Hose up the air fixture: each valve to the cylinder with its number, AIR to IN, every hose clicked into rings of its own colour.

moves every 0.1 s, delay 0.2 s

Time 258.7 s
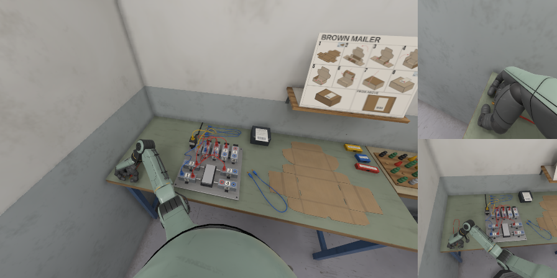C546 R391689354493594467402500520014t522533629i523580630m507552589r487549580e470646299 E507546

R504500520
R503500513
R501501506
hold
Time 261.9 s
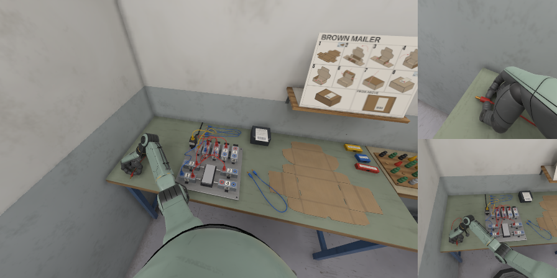C546 R393689364494594467402500520001t522540628i525566631m508554576r486551568e469639307 E507546

hold
R501490500
R503480501501500500500
R511474502503499500500
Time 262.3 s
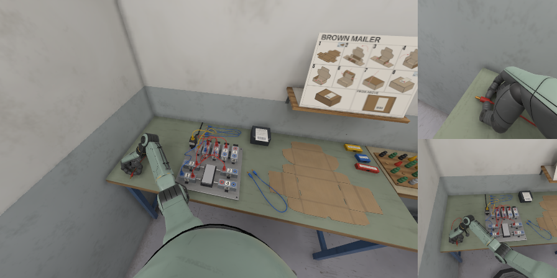C546 R393689364494594467402500520001t522540628i525566631m508553577r486551569e469639307 E507546

R523472501505499501500
R534473501508498501500i500496498m500500501
R541476500510498501500t501505498m500501500
R544477500511498501500i501495497r500500499
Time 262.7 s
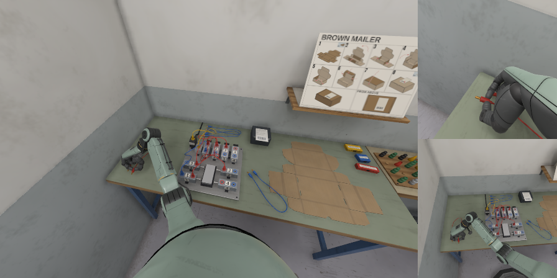C546 R400677365493596473402498519001t522540629i525567631m508553577r486551569e472641306 E507546

R544477499511498500500t501506497i501494496m500500499
R543477499511498500500t501507497i501493496m500500499
R543478499511499500500t501508497
R544478499511499500500m500500499
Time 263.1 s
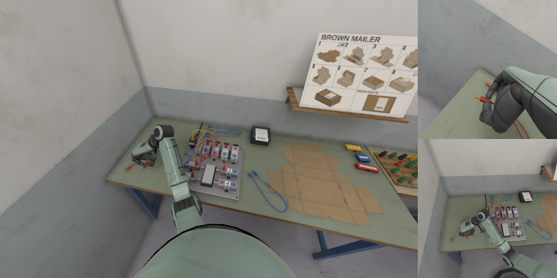C546 R419666366492599491401493516000t522540628i525566630m508554577r486551568e481649300 E507546

R545479498511498500500i501492497
R545479497511499499500
R545480497511499499500
R545482496512499499500
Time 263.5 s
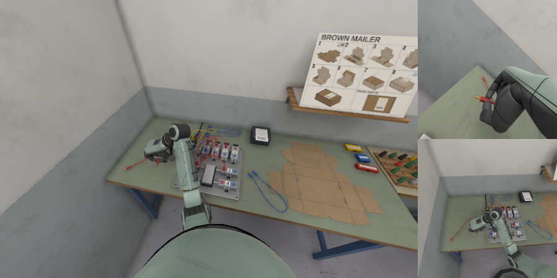C546 R438657366491599509401490512000t522541628i525566631m508554576r486551568e490653296 E507546

R546483496512500499500
R546485495512500498500
R547488495512499498500
R548491493512499498500
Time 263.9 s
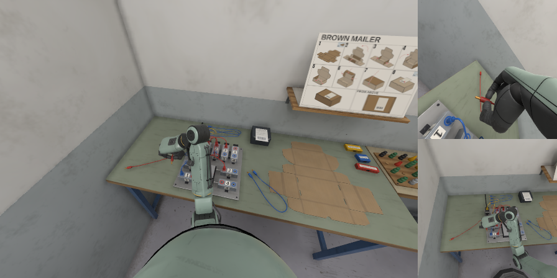C546 R459648365491596527401488510000t522541629i525566631m508554576r486551568e499657292 E507546

R548494492512500497500
R548498491512500496500
R548500490511500496500
R548503489511501495500
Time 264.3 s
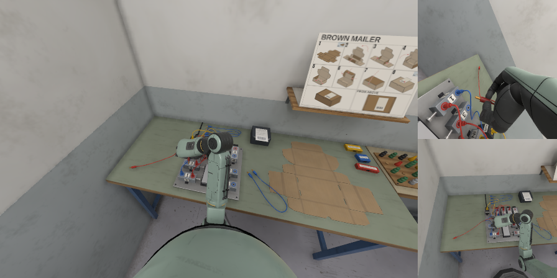C546 R480644362494589545401489507000t522541629i525566631m508554576r486551568e507660285 E507546

R547506487511501495500
R545510484512501495500
R543515482512502494500
R540520480512503495500
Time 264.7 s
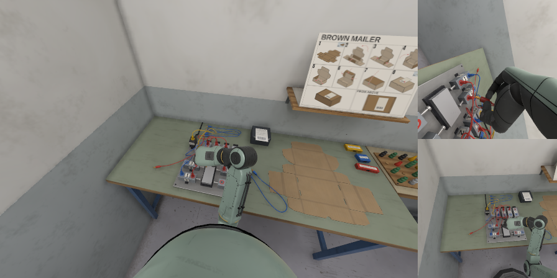C546 R501645357499580560400494506000t522541629i525566631m508554576r486551568e513663274 E507546

R535525481512504496500
R523530488508503497500
R510532495504502498500
R503528499
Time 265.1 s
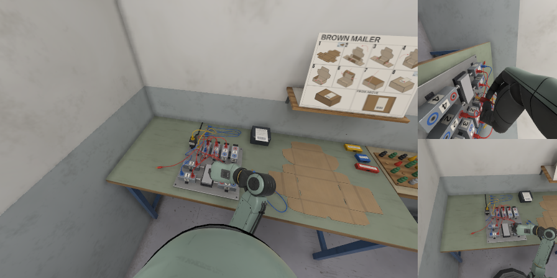C546 R517654350506568573400499510000t522541629i525565631m508554576r486551568e510668255 E507546

R500520499
R500511499t501507497i501494496r500500499
Rt501504498i501496497
Ri501497498m500500501r500500501
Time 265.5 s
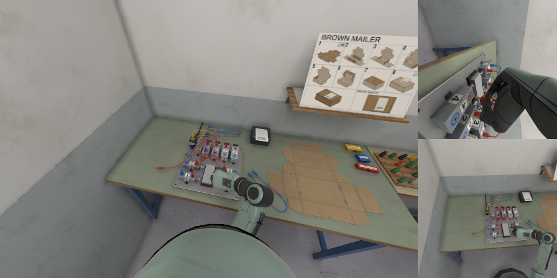C546 R519664349508566575401499511000t522541629i525565631m508554576r486551568e505668245 E507546

Rt501504499
R500500501m500500502
R500503504500500505500
R501506506501500510500
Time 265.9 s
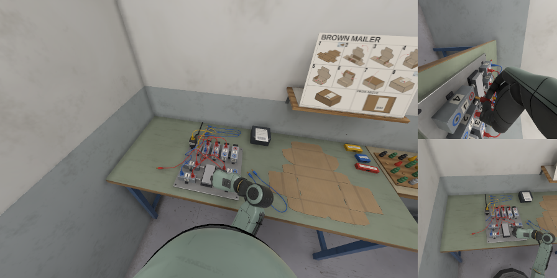C546 R519665349508566575401500511000t522540629i525566631m508554576r486551568e504668245 E507546

R501507504501500507500
R500506502
R499505500
R499504499
